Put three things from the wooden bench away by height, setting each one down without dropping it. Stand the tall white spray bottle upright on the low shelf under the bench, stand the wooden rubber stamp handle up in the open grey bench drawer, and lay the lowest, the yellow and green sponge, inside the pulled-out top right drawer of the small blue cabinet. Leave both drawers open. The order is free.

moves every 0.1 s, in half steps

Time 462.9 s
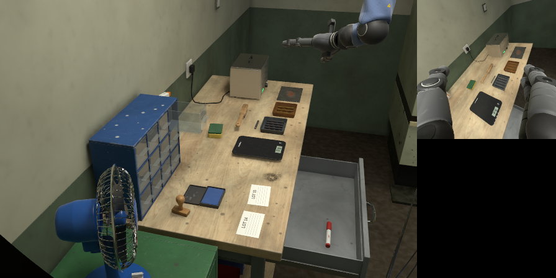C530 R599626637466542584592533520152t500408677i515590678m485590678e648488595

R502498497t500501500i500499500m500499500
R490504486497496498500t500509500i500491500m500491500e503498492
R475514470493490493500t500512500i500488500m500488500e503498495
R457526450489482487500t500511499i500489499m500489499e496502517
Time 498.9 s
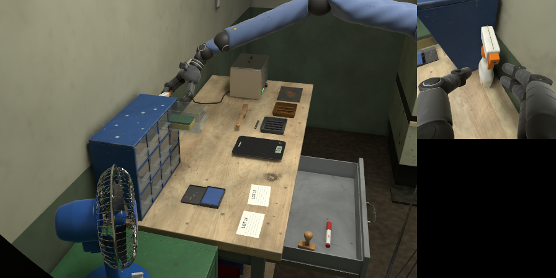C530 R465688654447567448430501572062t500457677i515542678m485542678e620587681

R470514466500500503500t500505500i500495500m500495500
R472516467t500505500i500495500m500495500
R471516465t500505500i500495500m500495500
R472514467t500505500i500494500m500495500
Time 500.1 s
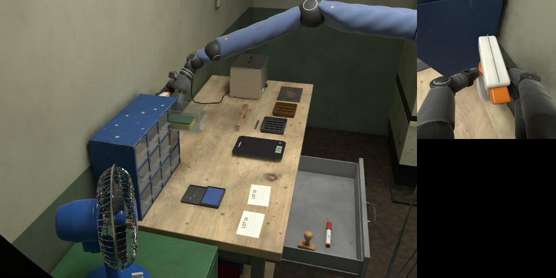C530 R455694644447567448430500571025t500475677i515522678m485524678e610596670

Rt500505500i500494500m500495500
R502496497t500504499i500496499m500497499
Rt500513495i500490496m500490497
Rt500522491i500484493m500484494
Rt500524489i500482492m500482493
Rt500524489i500481492m500481493
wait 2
R503494500
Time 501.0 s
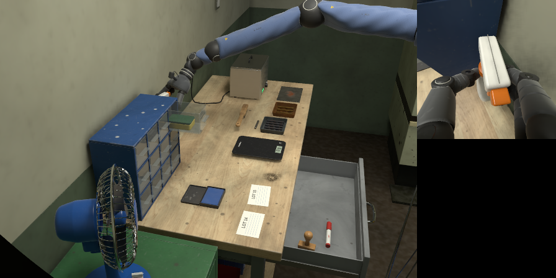C530 R455694644447567448430500571021t500478676i515519678m485522678e610596670

R504494501
hold
hold
hold
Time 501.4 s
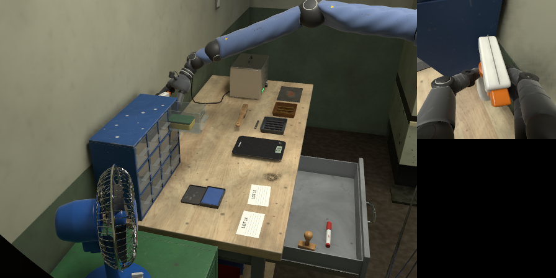C530 R455694644447567448430500572020t500478676i515519678m485522678e611596670

R504470498
R510444500500502500500
R527422507500506500500
R553418516500512500500
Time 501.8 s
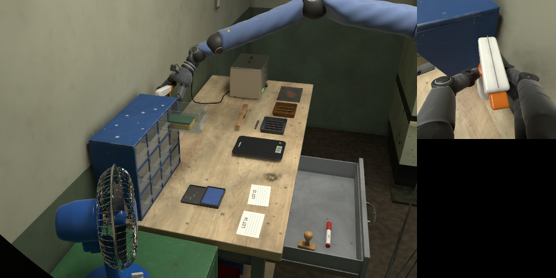C530 R458685646445567450433500574020t500478676i515519678m485522678e614588674

R576428525500516500500
R588446531500520500500
R598464535500522500500
R604474537501524498500
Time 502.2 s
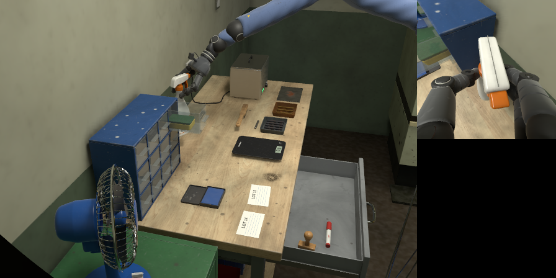C530 R477675653438567459445499584020t500478676i515519678m485522678e631571690

R607478537500526497500
R607476537500526497500
R608478538501524498500
R610478539501524498500
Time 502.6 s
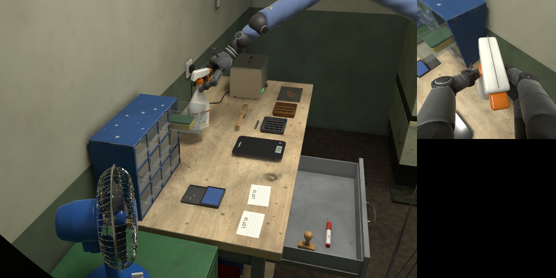C530 R496672660432567471460499592020t500478676i515519678m485522678e651562704

R611482540498526499500
R607482539498526499500e596522561
R605484538500526497500e605556570
R606484541500526497500e611572569
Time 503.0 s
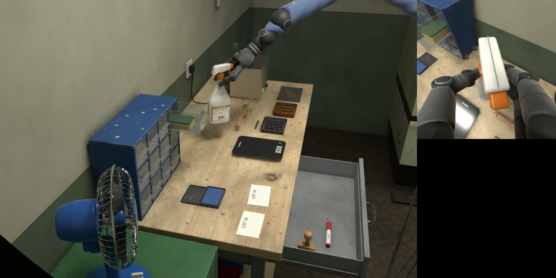C530 R521670670428568486481500598020t500478676i515519678m485522678e674564718

R609484541501528498500e607558557
R609486541501528498500e604554547
R608486538500526500500
R607490539498526499500
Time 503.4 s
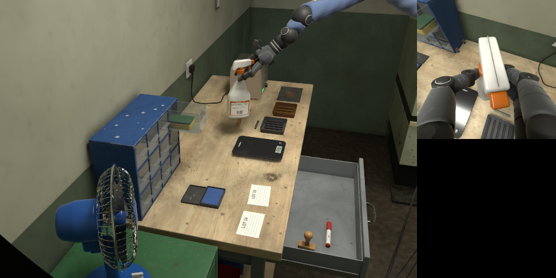C530 R544668680426568500500500600020t500478676i515519678m485522678e697575728

R606490541500528497500
R604492540500528497500e588542521
R606494541501530498500
R609498543501530498500
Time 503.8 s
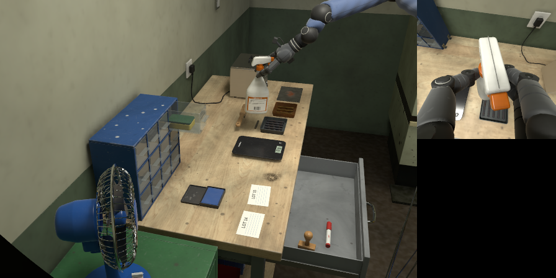C530 R566667689428568515521500598020t500478676i515519678m485522678e716582732

R605496543501528498500
R606500541500528497500
R606502541500530497500
R605504543500532497500i500483494m500480493
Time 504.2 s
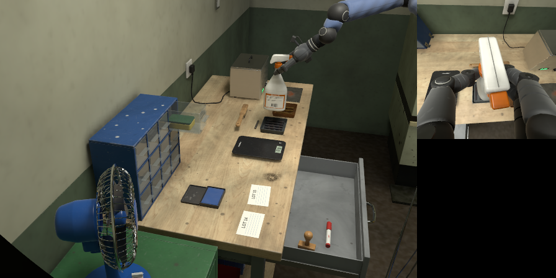C530 R588668698433568528540501592020t500478676i515519678m485522678e733589734

R602506543501530498500
R604510544501530498500
R605514543500530497500
R605518543500532497500
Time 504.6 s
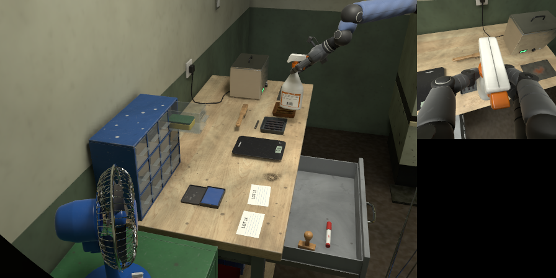C530 R607671707439569540555501583020t500478676i515519678m485522678e749597733

R602522543500532497500
R601526545502532497500
R598530545502532497500
R599536544500532497500
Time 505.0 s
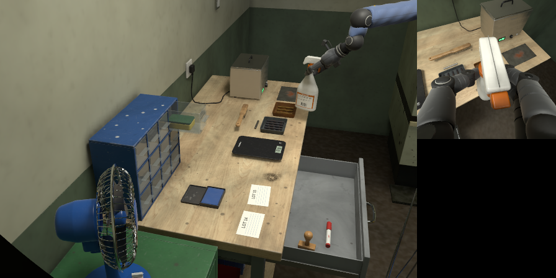C530 R630678718451569553574501568020t500478676i515519678m485522678e761603731

R595544543500532497500e555538485
R592550543500532497500
R588560545501532498500
R586572544500530497500
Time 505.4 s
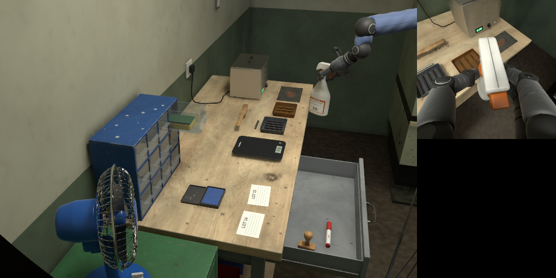C530 R648690727463570562586501551020t500478676i515519678m485522678e772610728

R574576538500528497500
R563582535501526498500
R550590530501524498500e511510498
R537594527500520500500e502504497
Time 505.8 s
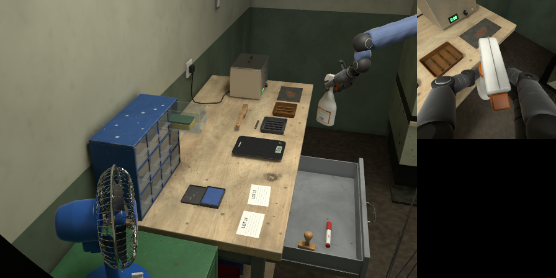C530 R661709736475570567594500535020t500478676i515519678m485522678e775612726

R527600521500518500500e483498507
R520606517498514499500e465486512
R504606512500510500500
R494614508500510500500e403476526
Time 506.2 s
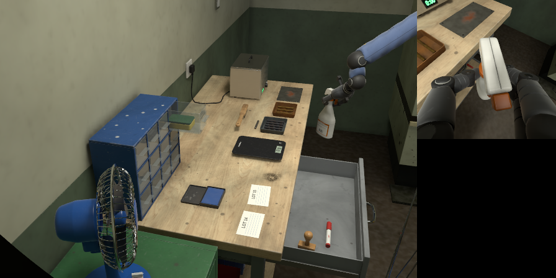C530 R664731740482570569597500526020t500478676i515519678m485522678e764609730

R487614505e379478525
R480612500497506500500i500482493m500481493
R476602500
R481574496
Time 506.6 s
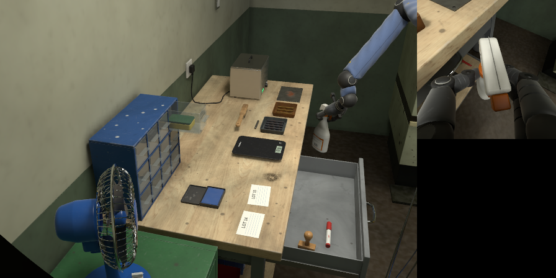C530 R660753742485570570598499522020t500478676i515519678m485522678e736606734

R486552495e448518500
R492534494e478522499
R495516494e498518499
hold
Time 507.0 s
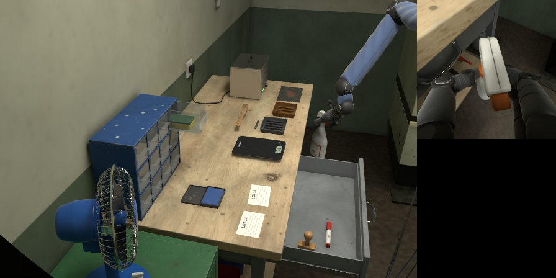C530 R658760742485570570598499522020t500478676i515519678m485522678e728610734

hold
hold
hold
R502492494
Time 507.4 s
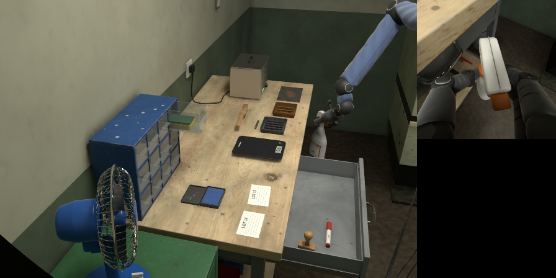C530 R658760742484570569597500522020t500478676i515519678m485522678e728610734

R502494494
R501502496e500508500
R501514496e500520500
R502526497e503534500
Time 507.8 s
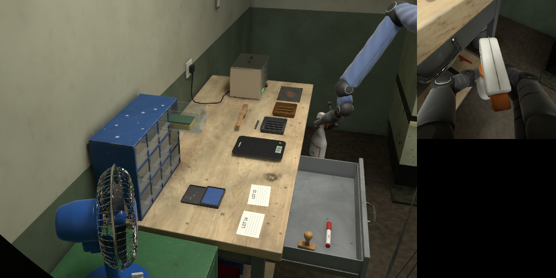C530 R658764741484570569597500522020t500478676i515519678m485522678e728612734

R501534496e506544499
R501544496e503552500
R501552496e493554500
R501552496e491552499
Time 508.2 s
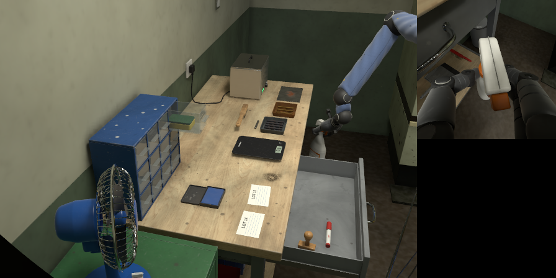C530 R658775741484570569597500522020t500478676i515519678m485522678e727622734

R501544496e498548499
R502538497e506548499
R502538497e504548501
R501540496e503548500
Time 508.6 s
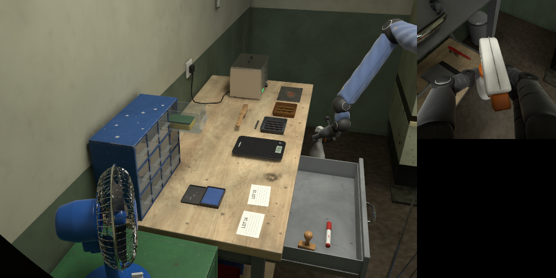C530 R658784741484570569597500522020t500478676i515519678m485522678e727632734

R501542496e500548500
R500538497e503548500
R500538497e503548500
R502540497e502548501
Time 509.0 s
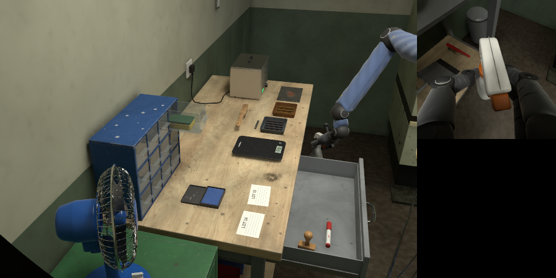C530 R658794741484570569597500522020t500478676i515519678m485522678e727642734

R502540497e500548500
R501540496e500548500
R501536496e504546501
R501528496e512544501
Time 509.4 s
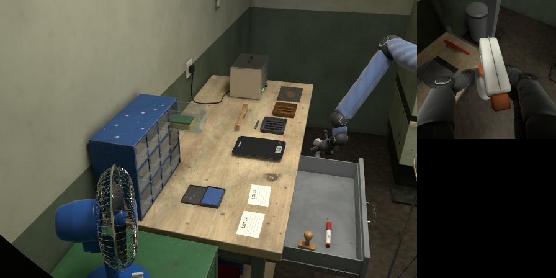C530 R658803741484570569597500522020t500478676i515519678m485522678e727652734

R501516496e511532498
R500502497
hold
hold
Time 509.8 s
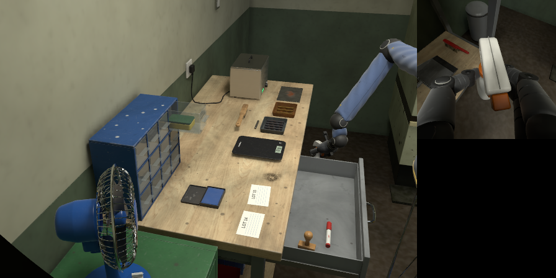C530 R658806742484570569597500522020t500478676i515519678m485522678e729656734

hold
hold
R490510510e496512499
R479528527e490522500
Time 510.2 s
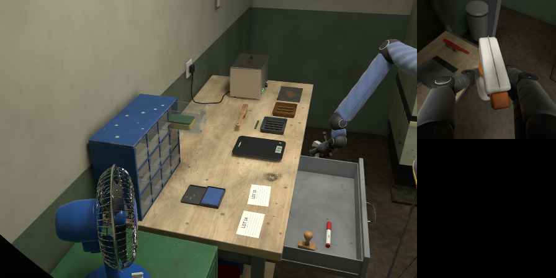C530 R656809743484570569597500522020t500478676i515519678m485522678e728657734

R465546542500498500500e486532500
R457554550502494501500e471532496
R449560557502490501500e469538495
R444560561499486502500e480544493
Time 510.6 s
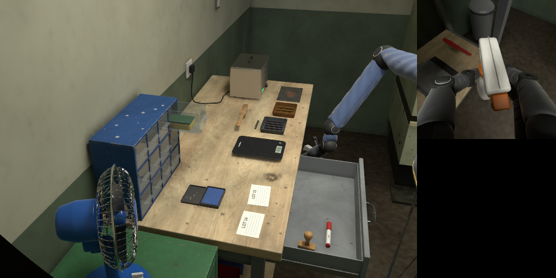C530 R647822755482570569596499526020t500478676i515519678m485522678e722664733

R441560561499480502500e493552493
R437556561500474503500e494556491
R434550558500468503500e493558490
R432544557500464503500e485548490
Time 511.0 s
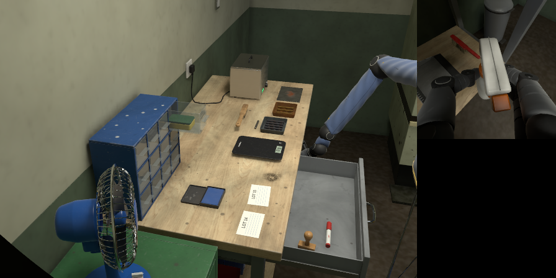C530 R633835768470570564590499543020t500478676i515519678m485522678e719675732

R434538551500462503500e481546489
R437528544500460503500e478540489
R441518539500458503500e473534490
R445512532500460503500e470532491
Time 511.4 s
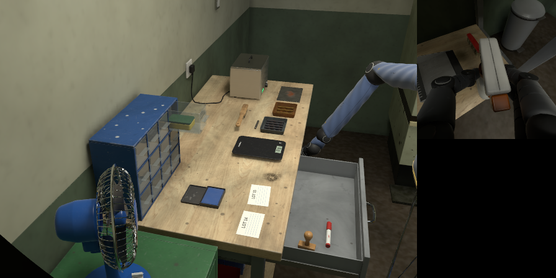C530 R619843777453570554575499566020t500478676i515519678m485522678e715682730

R447512529500460503500
R450516528500462500500
R457524523500468500500
R466534517502474501500
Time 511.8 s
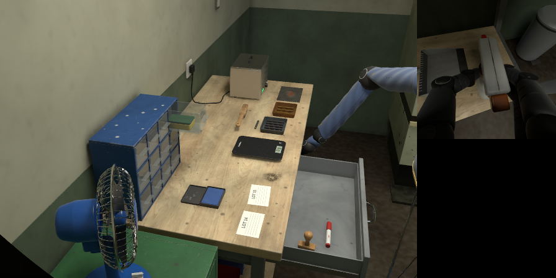C530 R610848782443571542559500581020t500478676i515519678m485522678e707688727

R481534509502482501500
R495526504
R502512501
hold
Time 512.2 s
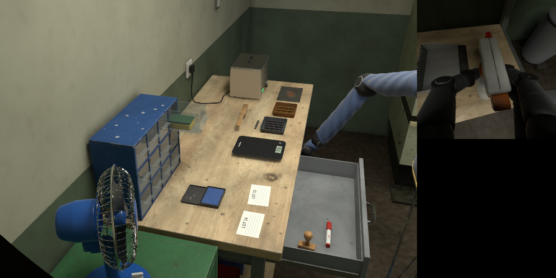C530 R607856783439570537552500585020t500478676i515519678m485522678e702696724

R501490498
hold
hold
R501492498
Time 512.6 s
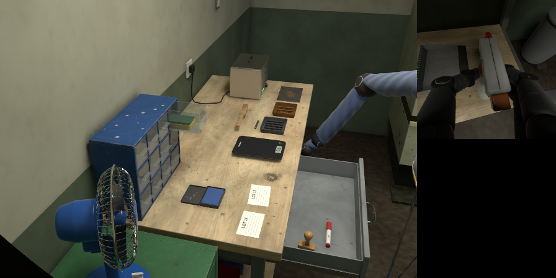C530 R607856783439570538552500585020t500478676i515519678m485522678e702696724

hold
R498492499
hold
hold
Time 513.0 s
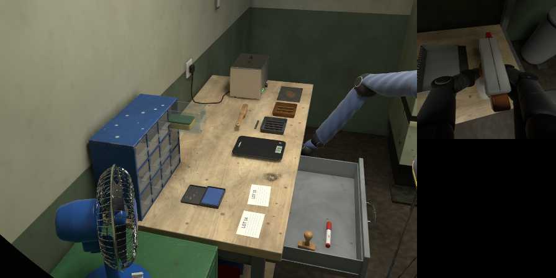C530 R606856783439570538552500585020t500478676i515519678m485522678e702696723

hold
hold
R501494498
R501498498
